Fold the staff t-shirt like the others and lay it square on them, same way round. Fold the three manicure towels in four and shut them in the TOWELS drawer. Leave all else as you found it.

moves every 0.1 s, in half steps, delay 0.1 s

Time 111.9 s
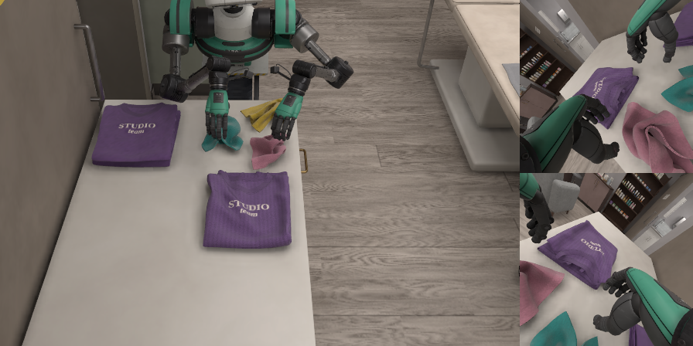C542 R469806643500600493499493400049t515515625i521579625m504580625r487580622l473582609e420811716 L519806642496600495551507586050t515485624i521421625m504421625r488420622l473418609e576800726

R510522433e493456481 L504522435
R510522433e509462485 L504522435
R510522435 L506522436
R511522437 L507522438
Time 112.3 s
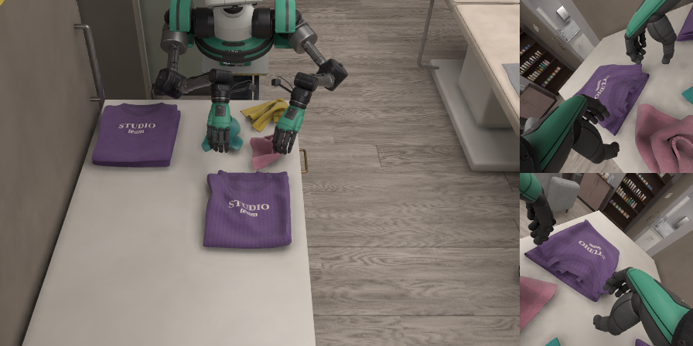C542 R471810629500600494499494400049t515515625i521579625m504580625r487580622l473582609e420802712 L520810629496600495551506586050t515485624i521421625m504421625r488420622l473418609e569798720

R511518446 L505520447
R508514459500498500500 L502514460
R505508478 L500506477
R502502493498500500500
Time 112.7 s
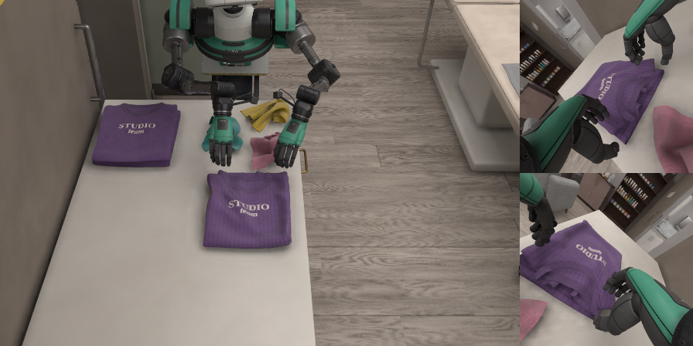C542 R473814618500600494499494400049t515515625i521579625m504580625r487580622l473582609e426796710 L521815617496600495551506586050t515485624i521421625m504421625r488420622l473418609e561796715

hold
L500500502
hold
hold
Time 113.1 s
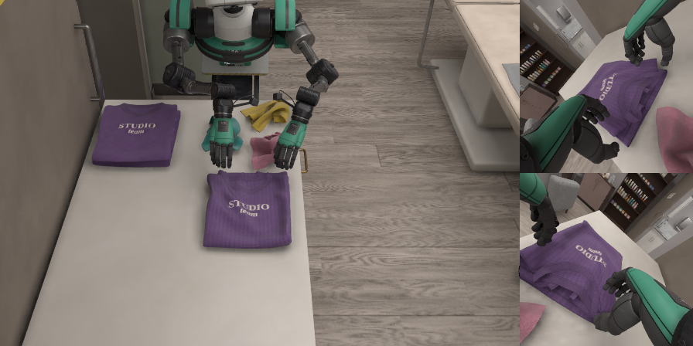C542 R473815617500600493499493400049t515515625i521579625m504580625r487580622l473582609e427796710 L521815616496600494551507586050t515485624i521421625m504421625r488420622l473418609e560795714

hold
L502500501
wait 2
L500500500
hold
R500502498t500495500i500504500m500504500r500504500l500504500 L498500499t500505500i500496500m500496500r500496500l500496500
